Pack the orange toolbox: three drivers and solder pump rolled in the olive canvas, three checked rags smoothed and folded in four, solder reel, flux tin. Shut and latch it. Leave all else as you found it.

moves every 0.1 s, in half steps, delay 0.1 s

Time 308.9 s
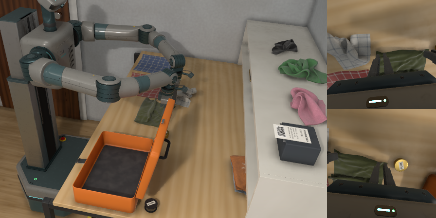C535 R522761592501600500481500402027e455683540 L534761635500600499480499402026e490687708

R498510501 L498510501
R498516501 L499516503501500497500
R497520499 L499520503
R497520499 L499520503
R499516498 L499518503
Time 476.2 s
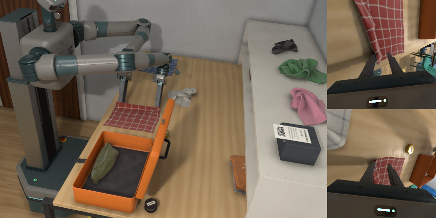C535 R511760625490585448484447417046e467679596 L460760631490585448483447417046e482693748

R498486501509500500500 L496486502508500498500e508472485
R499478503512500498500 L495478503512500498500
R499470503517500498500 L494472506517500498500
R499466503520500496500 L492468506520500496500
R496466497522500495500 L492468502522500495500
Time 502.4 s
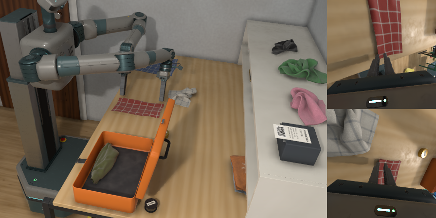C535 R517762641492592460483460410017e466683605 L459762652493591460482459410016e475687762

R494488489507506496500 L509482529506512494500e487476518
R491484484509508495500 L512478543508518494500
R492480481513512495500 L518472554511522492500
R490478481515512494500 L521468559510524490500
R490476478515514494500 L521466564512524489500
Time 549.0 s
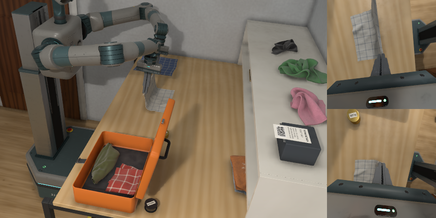C535 R491743628487598485402490519003e456657568 L502743686486597478402490519002e485678782

R450540509503500514500 L450540509503500514500
R452538508503500514500 L453538509503500514500
R452538508503500514500 L453538509503500514500e501524502
R458534507503500514500 L459534508503502514500e503518496
R460530506503500514500 L461528507503500514500
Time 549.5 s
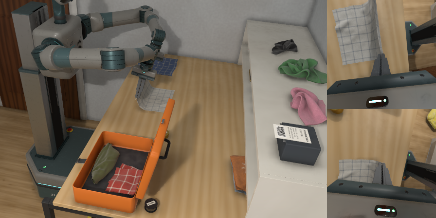C535 R481752630477596487404479519003e457663567 L492752688476595480404480518002e485683783

R463526506501500515500 L463526506504500516500
R464524506501500515500 L464524506504500516500
R466524505502500517500 L465524507504500516500
R466524505504500516500 L467524506503500514500
R466524505504500516500 L467524506503500514500
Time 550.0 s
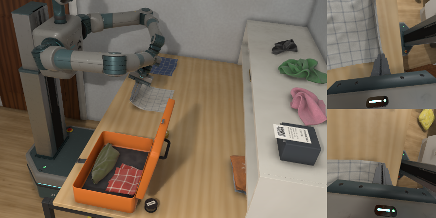C535 R473758632465593489407468518003e459669567 L484758690465592483407468518002e485688783

R464524506503500514500 L467522506503500514500
R467522506501500511500 L467522506502500512500
R471520504501500506500 L471522504502500508500
R477518503500500500500 L477518503500500500500
R481514503500500491500 L481514503500500491500
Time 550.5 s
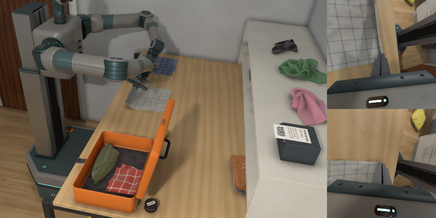C535 R466763633458590491410460518003e460674567 L478764691458589484410460517002e485692783

R488510502498500483500 L488510502498502483500
R489508501495500478500e496476500 L489508501495500478500
R493508499494500476500 L492506502494500476500e490486519
R494508501495500473500e498484505 L494506501495500473500e490488519
R496506500496500471500e496478502 L496506502494500472500
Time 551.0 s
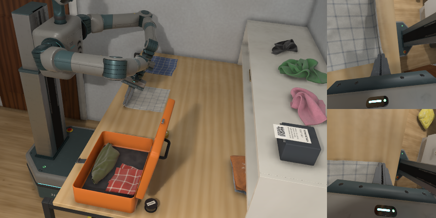C535 R464766634471595488406473519003e459670567 L476766691470594481405473518002e483690787

R496506500496500471500 L497508499495500469500
R497506499496500471500 L497506499495500469500
R498506501495500473500 L499506498496500471500
R499504498495500478500 L500502500495500478500
R499502498496500484500 L500502500497500486500
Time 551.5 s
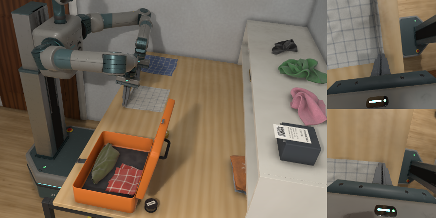C535 R464768634493598484402496519003e459665568 L476768691493597477402497519002e481690790

hold
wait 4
R499500498
hold
hold
hold
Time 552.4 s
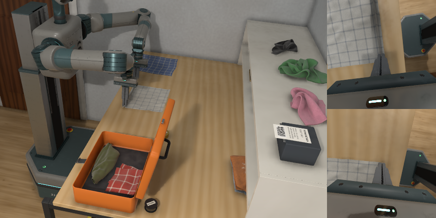C535 R464768634496598483402500519003e459665569 L476768691495597476402500519002e480690791

L497498499
R499500498
L497500499
R499502498 L499502498
hold
R497502499 L499502498
L497500499
hold
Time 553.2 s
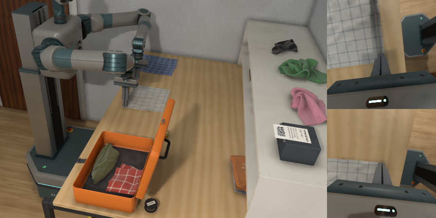C535 R464769633496598483402500519003e459666569 L476769691495597477402500519002e481690791

hold
hold
R499498498500500500540 L497498499500500500540
L497500499500500500540
L497498499499500498527
R497498499
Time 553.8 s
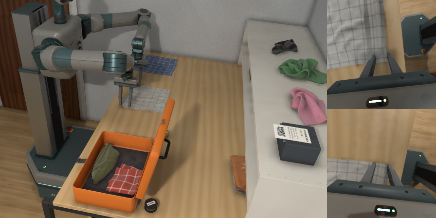C535 R465769633496598483402500519043e459666569 L476769691496597476402500519044e480690791

hold
R496500500 L497500499
R491500500 L493500499
R488500502 L488498502
R483498502 L483498502
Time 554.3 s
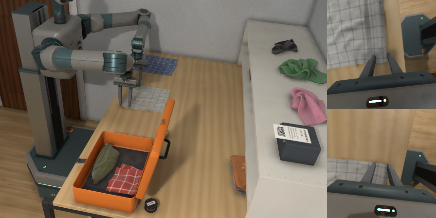C535 R463769634496598483402500519043e459666569 L475769692496597476402501519044e480691791

R481498503 L481498503
R479498502 L479500502
R481498503 L480498501
R483498502 L483498502
R488498502 L488498502
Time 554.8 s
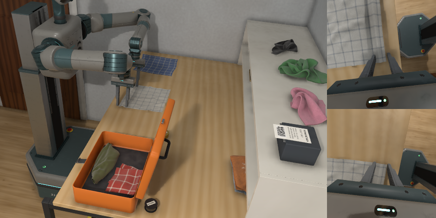C535 R460768634496598483402500519043e459666569 L471769692496597476402501519044e480691792

L491500500
hold
R497500499
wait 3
R497496499 L498496501
R498494501 L498494501
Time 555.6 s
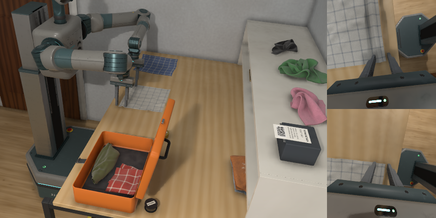C535 R459769634496598483402500519043e459666569 L470769692496597476402501519044e480691792

R498488501 L498488501
R498484501 L498484501
R498480501 L498480501
R498478501 L498478501
R498476501 L498476501
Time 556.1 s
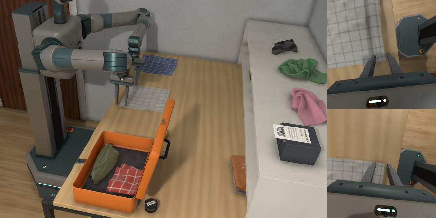C535 R459766635496598483402500519043e459664569 L470766693496597476402501519044e479689792

R498478501 L498478501
R498484501 L498484501
R498490501 L500490500
hold
L499496498
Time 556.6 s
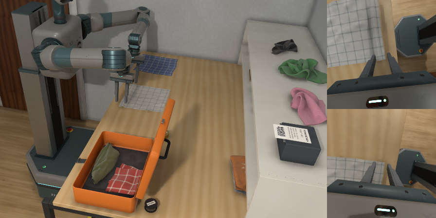C535 R459762635496598483402500519043e458662569 L471763693496597476402500519044e479688793

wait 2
L497498499
R499498498
R506496499502496499500 L496496497503496501500
R515494499502492499500 L497494495503492501500
R534488500503482501500 L496492488504482503500
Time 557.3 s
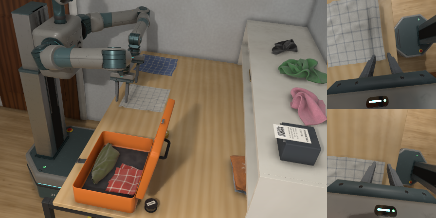C535 R460762635497599483402500517043e458662569 L470762693496597477401500517044e480687792

R550484500504474503500e496496497 L495490482505474504500
R564480502506466503500e494496494 L494486476507468505500
R572480502506462503500 L495484473508464507500
R575478500506460503500 L495482473508460507500e524478455
R578478501506460503500 L495484473508460507500
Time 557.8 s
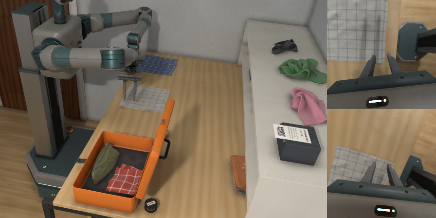C535 R474758636498599486400497493043e457661568 L470760688497598481400495493044e484685784

R578478501508460502500 L493484474508460507500
R576478502508458502500 L492484472508460507500
R573482504505458502500 L493486474507460505500
R567486510505458502500 L493488474509460504500
R559494516505458502500 L494494476506460503500
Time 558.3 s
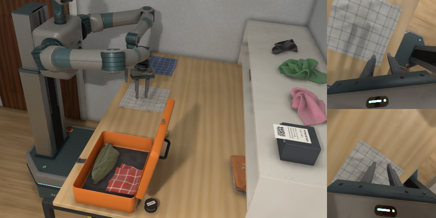C535 R491754637498600491408495462043e458664568 L469757682498599486407492463044e489681774

R552498520504458500500 L496498475506458503500
R545504524504460500500e517514527 L496502475505458502500
R541506526504460498500 L493504474507458501500
R539506527504460500500 L494504476505460502500
R539506527504458500500 L494504476505460502500
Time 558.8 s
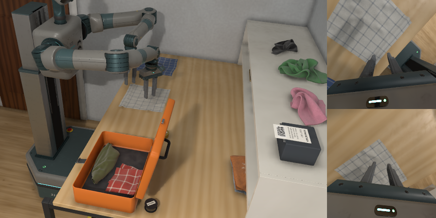C535 R502755642499600494426496433043e462667573 L468757677500600491426494433044e492680764

R539506527504458500500 L496504475505460502500
R539508527504458500500 L494504476505458502500
R539508527502460499500 L494504476505458502500e509494457
R539508527502460499500 L494504476505458502500
R539508527504460500500 L496504475507460501500
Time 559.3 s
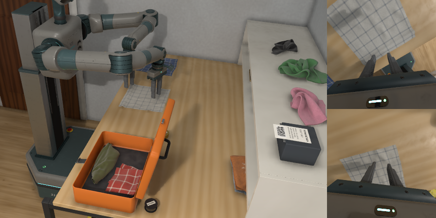C535 R511757648500600497450497413043e465671580 L467759671500600495451496413044e494679754

R539508527504458500500 L496504475507460501500
R538508525504460500500 L494504476505462502500
R537508526504462500500 L494504476505462502500
R530510522502470499500 L495508482503470501500
R522512520502476499500 L496510484503476501500
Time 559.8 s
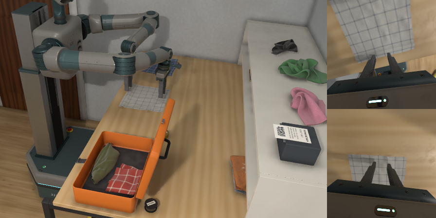C535 R519759653500600500474500403043e468676587 L467760667500600500474500403044e495679745

R514516513 L497514490
R507518510502494499500 L496518493
R503518505 L495520496500498500500
R500518504 L496518497
R499516503 L498516496
